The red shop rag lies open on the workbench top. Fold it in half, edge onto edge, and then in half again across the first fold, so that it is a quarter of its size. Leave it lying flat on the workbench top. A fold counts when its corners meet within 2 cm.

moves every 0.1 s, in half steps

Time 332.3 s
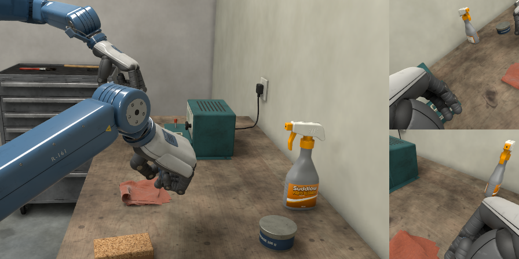C517 R480595454479590538593507536000t530562614i524568677m509562606r486557594l468555585e394568337 L441571544499599486401500512051t521470677i534398678m509398678r486443594l469444585e338502640

R499550534506504501500
R496542526
R496530516
R497520508e504504513
R499510504
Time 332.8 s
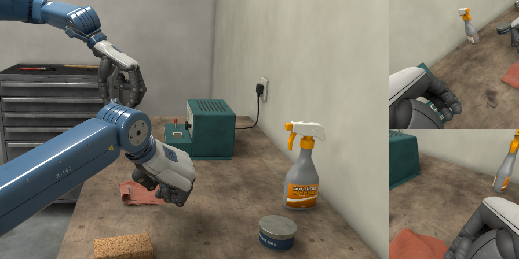C517 R480606461478589541594507534000t530562614i524568677m509562606r486557594l468555585e393573341 L441571544499599486401500512051t521470677i534398678m509398678r486443594l469444585e338502640

hold
hold
hold
R500504500498500500500
R502510500
R502512502
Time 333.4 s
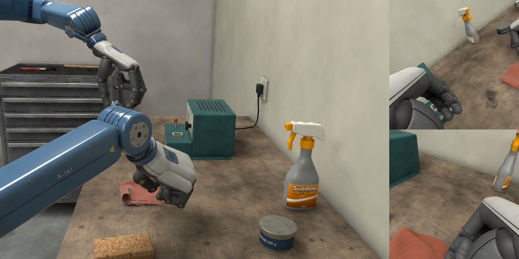C517 R481607462479589540594507534000t530562614i524568677m509562606r486557594l468555585e393573342 L441571544499599486401500512051t521470677i534398678m509398678r486443594l469444585e338502640

R502510500
R500506500
hold
hold
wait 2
R498500498
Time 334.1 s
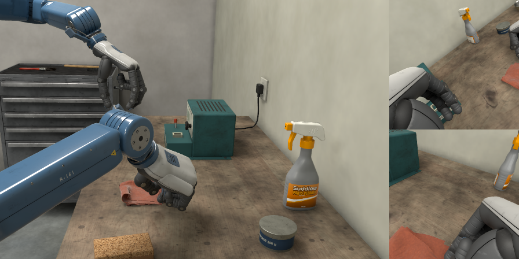C517 R481609462479589540594507534000t530562614i524568677m509562606r486557594l468555585e393574343 L441571544499599486401500512051t521470677i534398678m509398678r486443594l469444585e338502640

hold
R498502498
hold
R496502497
hold
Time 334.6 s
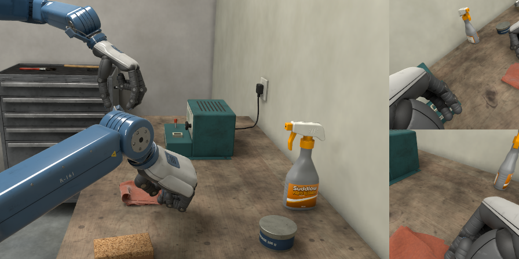C517 R481610462479589540594507534000t530562614i524568677m509562606r486557594l468555585e393574343 L441571544499599486401500512051t521470677i534398678m509398678r486443594l469444585e338502640

hold
R498500500
R498502500
hold
R498502498
Ri500499500
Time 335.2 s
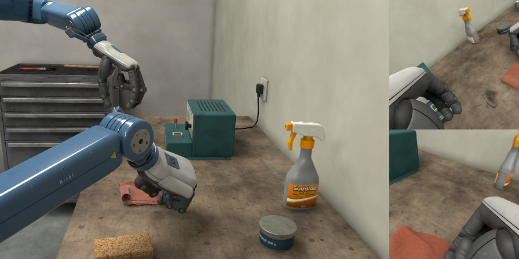C517 R482610462479589540594507534000t530562614i524568677m509562606r486557594l468555585e393575343 L441571544499599486401500512051t521470677i534398678m509398678r486443594l469444585e338502640

R498498498i500499500
hold
Ri500501500
hold
hold
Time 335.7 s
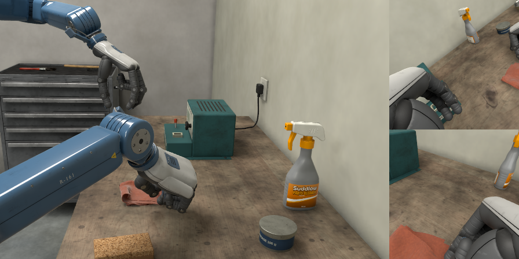C517 R482610462479589540594507534000t530562614i525568676m509562606r486557594l468555585e393575343 L441571544499599486401500512051t521470677i534398678m509398678r486443594l469444585e338502640

Ri500499500
Ri500500501
R496500497
hold
R498502498
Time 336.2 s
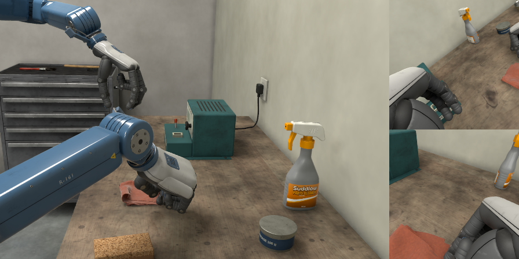C517 R481611462479589540594507534000t530562614i525566676m509562606r486557594l468555585e392575343 L441571544499599486401500512051t521470677i534398678m509398678r486443594l469444585e338502640

R498502498
R500502500
R502502500i499503501
R504502501i499504501
R504502501i499505502
R504500499i499506502
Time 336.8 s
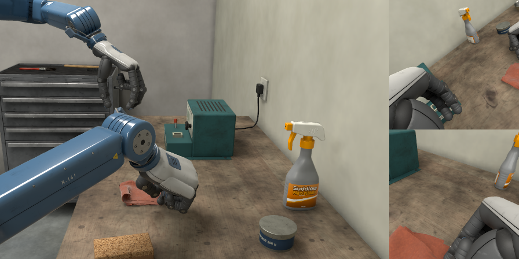C517 R482611463479589540594507534000t530562614i525564676m509562606r486557594l468555585e393575344 L441571544499599486401500512051t521470677i534398678m509398678r486443594l469444585e338502640

R504500499
R506502501i499507502
R506502501
R506500501i499506502
R506500501i498508503
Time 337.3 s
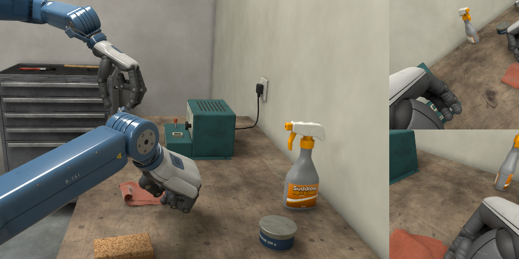C517 R484611463478589540594507534000t530562614i525566676m509562606r486557594l468555585e394574345 L441571544499599486401500512051t521470677i534398678m509398678r486443594l469444585e338502640

hold
Ri499505502
Ri499505502
hold
Ri499504501
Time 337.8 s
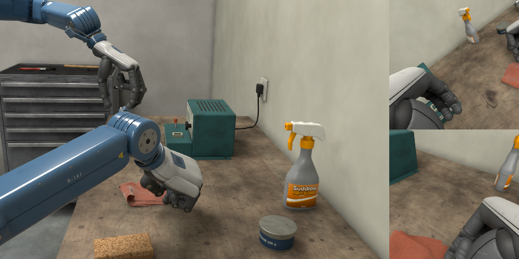C517 R485610463479589540594507534000t530562614i524568677m509562606r486557594l468555585e395574345 L441571544499599486401500512051t521470677i534398678m509398678r486443594l469444585e338502640

Ri499505501 Lt512495500i501491501m500498500
Lt547474494i502467499m500478503r500502512l501501503
Ri499507502 Lt570444475i503432485m500437500r497482554l498496530
Lt560421452i503422468m498411484r491418574l487458560
Ri498508503 Lt517414438i502439464m497420470r490357531l475396541
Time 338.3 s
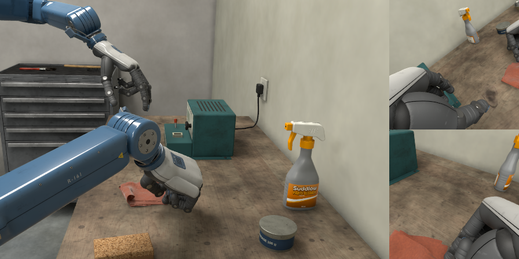C517 R485610463479589540594507534000t530562614i525567676m509562606r486557594l468555585e395574345 L441571544499599486401500512063t595416653i537330665m509333679r482421654l468438621e338502640

Lt483437453m498457475l476393505
Lt485470476i500488488l485433479
Ri498509503 Lt490492496i497504505m500501500l497481486
Ri498511503 Lt498513510i488540531m498535519r501518512l500502501
Ri498510503 Lt488533518i485588542m499608515r504580523l504535518
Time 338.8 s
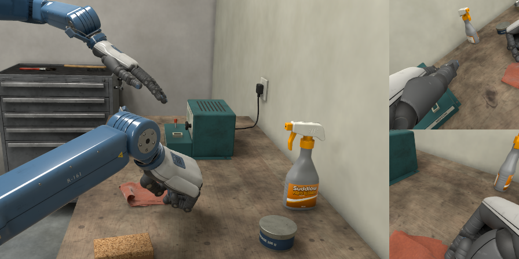C517 R485610463479589540594507534000t530562614i524570677m509562606r486557594l468555585e395574345 L441571544499599486401500512031t582358611i533310652m506301662r476306650l444333628e338502640

Ri498508502 Lt475552514i492615526m502636463r508629485l517592507
Ri498509502 Lt458562498i499590505m504598436r509611439l523603464
Ri498507502 Lt464549491i501546495m503536445r501554430l516568444
Ri500501500 Lt477527492i500513497l509520454
Lt487511497i500502499m500501495r501500487l504502486
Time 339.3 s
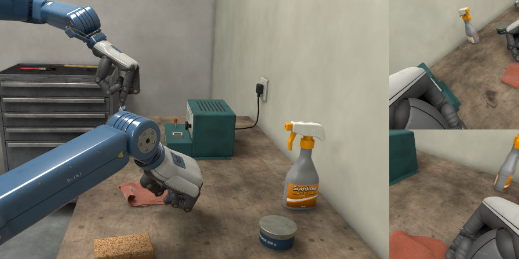C517 R485610463479589540594507534000t530562614i524571677m509562606r486557594l468555585e395574345 L440571544499599486401500512000t536435618i524427678m509438612r485443599l468445592e338502640

Ri499500500 Lt494503497i501505499m500500494r501500495l501500493
Ri500499500 L503500490498498500500t498501498l501499496
Ri500498500 L509500481496496499500t499500498
Ri500497499 L523504463494490501500
Ri501496498 L538510445490484501500
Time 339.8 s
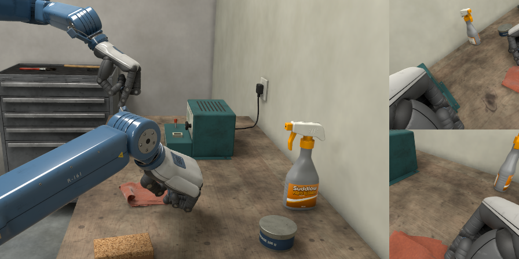C517 R485610463479589540594507534000t530562614i524568677m509562606r486557594l468555585e395574345 L443572540499599484400500508000t530437615i525432677m509438606r486443594l469445585e342503639

Ri500498499 L553516427486478500500
L561522416484474500500
L563526412482472499500
Ri500499500 L563530410482470499500e613540447
Ri500498499 L565532412482470499500e607542443
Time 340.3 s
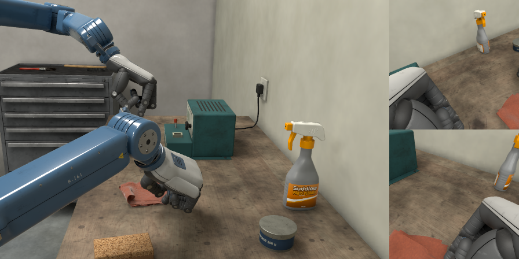C517 R485611463479589540594507534000t530562614i525565675m509562606r486557594l468555585e395574345 L459578519503595469401498486000t530437614i525432677m509438606r486443594l469445585e369512630

Ri500497499 L567534415482470497500e600548438
Ri501495498 L567540417484472498500
L566544419484474498500
Ri500502501 L562550420486478498500
Ri499507503 L556558419488482498500e570560423
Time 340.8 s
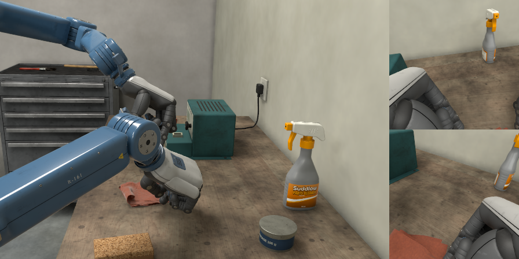C517 R485611463479589540594507534000t530562614i526560674m509562606r486557594l468555585e394574345 L477589498510590457407494464000t530437614i525432677m509438606r486443594l469445585e391525613

Ri499507503 L540564421492486497500e561554426
Ri499502501 L525566427496492497500
Ri499503501 L512560441498496498500
Ri499505502 L506552456
Ri499506502 L502540472
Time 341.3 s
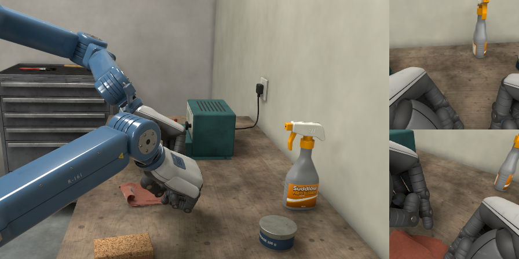C517 R485611463479589540594507534000t530562614i525565676m509562606r486557594l468555585e395574345 L484605481513588455409492458000t530437614i525432677m509438606r486443594l469445585e402537598

L499526482
Ri499506502 L497512490
Ri499506502
hold
Ri499506502
Ri499506502
Ri499507502
L500500500
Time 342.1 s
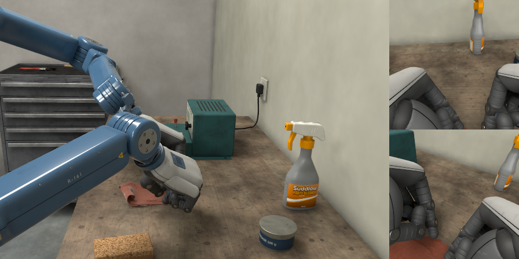C517 R485610463479589540594507534000t530562614i525567677m509562606r486557594l468555585e395574345 L484609479514588455409493458000t530437614i525432677m509438606r486443594l469445585e403540596

L500506500
L500510500
R498502498 L500510500
Ri498507502 L500508500500498498500
hold
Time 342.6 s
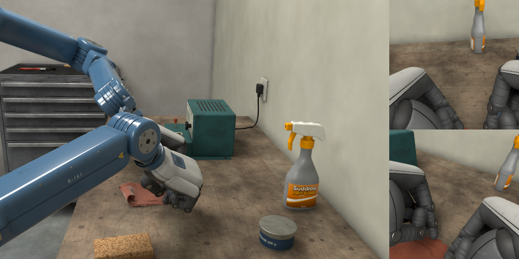C517 R485610463479589540594507534000t530562614i525567677m509562606r486557594l468555585e395574345 L485611480514588455410493458000t530437614i525432677m509438606r486443594l469445585e402541596

hold
hold
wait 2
L498500498
Le507494497
L498502498
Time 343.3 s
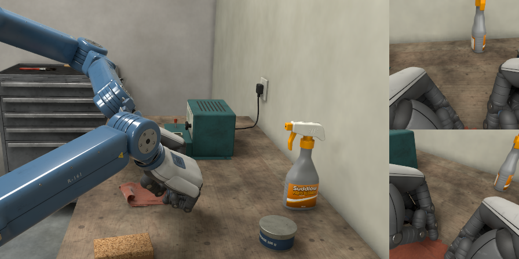C517 R485610463479589540594507534000t530562614i524568677m509562606r486557594l468555585e395574345 L485612479515588455410493457000t530437614i525432677m509438606r486443594l469445585e402541596

hold
L498502498
L498502498
hold
L498502500
L498502500i499499501
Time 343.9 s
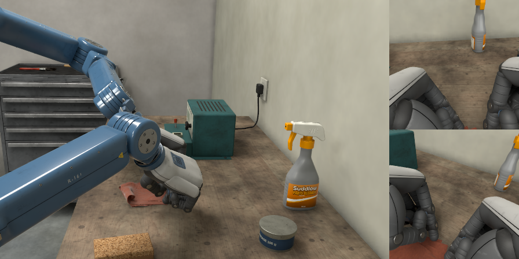C517 R485610463479589540594507534000t530562614i524568677m509562606r486557594l468555585e395574345 L485613479515588455410493457000t530437614i525432677m509438606r486443594l469445585e402541595

R498498498 L498498498i500502499
hold
L498498498i500499500
Li500498501
Ri499503501
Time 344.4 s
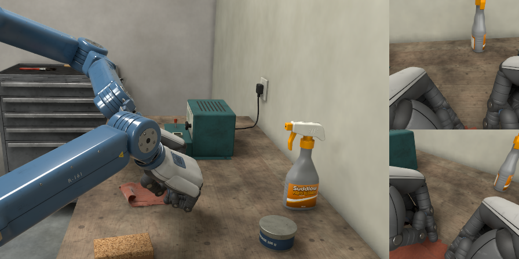C517 R485610463479589540594507534000t530562614i524570678m509562606r486557594l468555585e395574345 L485613479515588455410493457000t530438614i525435676m509438606r486443594l469445585e402541595

hold
Ri499502500 Li499498501
Ri499501500
L498502498
Li500501500
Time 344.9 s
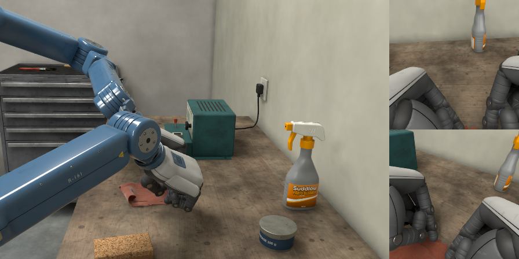C517 R485610463479589540594507534000t530562614i524571678m509562606r486557594l468555585e395574345 L485613479515588455410493457000t530437614i525433676m509438606r486443594l469445585e402541595

Ri499500500 Li500499500
Ri500499500
Li500497501
Ri500499500
Ri500498499 Li499496501
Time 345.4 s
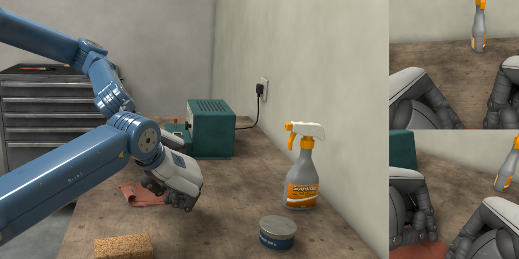C517 R485610463479589540594507534000t530562614i524570678m509562606r486557594l468555585e395574345 L485613479515588455410493457000t530438614i525434676m509438606r486443594l469445585e402542596

Ri500498499 Li499496501
Ri500497499
Li499495502
R498500500i500498499
R502500500i500501500 Li499494502
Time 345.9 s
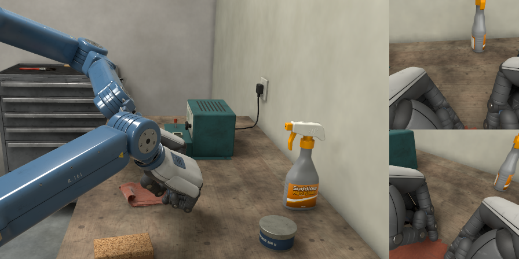C517 R485610463479589540594507534000t530562614i525566676m509562606r486557594l468555585e395574345 L485613479515588455410493457000t530437614i525433676m509438606r486443594l469445585e402541595

R504500501
R506500501 Li499496501
R504502501i499504502 L498500500i499495501
R504504501 Li499496501
R504502501i499504501
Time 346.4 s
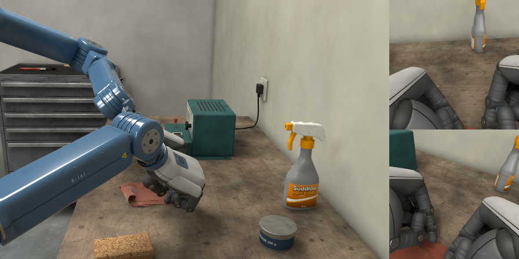C517 R486611464478589540594507534000t530562614i525565676m509562606r486557594l468555585e396574347 L485613479515588455410493457000t530437614i524431677m509438606r486443594l469445585e402541596

R504502501i499503501
R504502503i499504501 Li499499501
R504500503i499506502
R504500501i499505502 Li500499500
R504502501i499507502 Li499496501
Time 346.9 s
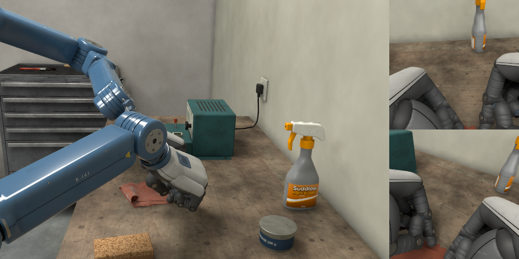C517 R488611465478589540594507534000t530562614i525566676m509562606r486557594l468555585e397574348 L485613479515588455410493457000t530437614i525433677m509438606r486443594l469445585e402541596

R502502500
Ri499505501 Li499494502
Ri498508503 L498500498
Ri500500501
Ri499505502
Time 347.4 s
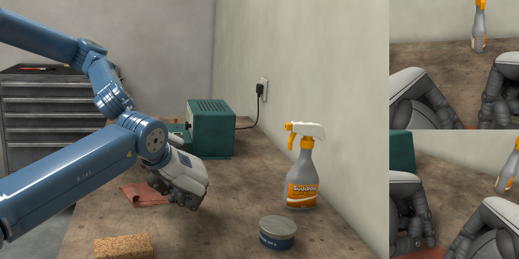C517 R488610465479589540594507534000t530562614i525567676m509562606r486557594l468555585e397574348 L485613480515588455410493457000t530437614i524432677m509438606r486443594l469445585e402541596

R500504500i500499499
R500502502i500497499
R499500504i500500499
R499500504i500499499
R499500504i500497499
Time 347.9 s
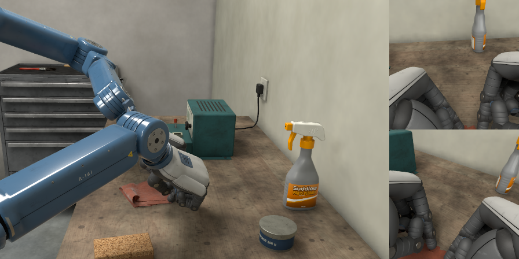C517 R489611466478589540594507534000t530562614i525564675m509562606r486557594l468555585e397574349 L485613480515588455410493457000t530437614i524432677m509438606r486443594l469445585e402541596

R499498504i500501501 L498500498i499495501
R499500504i500498499
R499500504i501496498
R499500504i501495498 Li499494502
R499500504i500497499 Li498493502
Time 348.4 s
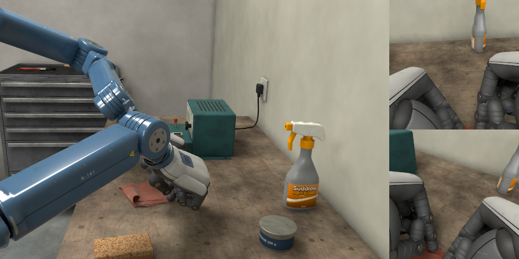C517 R489611468478589540594507534000t530562614i526559673m509562606r486557594l468555585e398574350 L485613480515588455410493457000t530437614i524433677m509438606r486443594l469445585e402541596

R500498502i499506503 Li499494502
Ri498509504
Ri498509504
Ri499507503
Ri499507502 Li499497501
